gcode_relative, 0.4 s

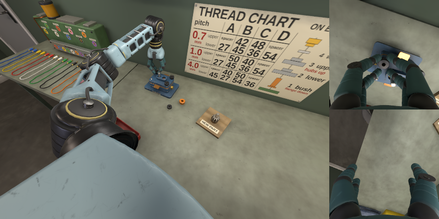R 376 -249 269, -2 0 -100, 66 75 -1, 112, tips 19 -66 131, 19 66 131, -19 66 131, -19 -66 131. L 491 531 90, 0 0 -100, 60 -80 0, 10, tips 19 13 131, 19 -13 131, -19 -13 131, -19 14 131. Base. Head 47 52. Camera 105 55 514, 41 44 -79, 73 -68 0

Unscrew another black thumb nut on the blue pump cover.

T1 G91 G1 X-1.1 Y0.0 Z0.4
T2 G91 G1 X-1.4 Y0.2 Z-0.2 A0.0 B0.2 C-50.1 S9.1
T2 M100 (ring) 0.0 -1.8 -0.1
M100 (base) 0.6 0.1 0.0
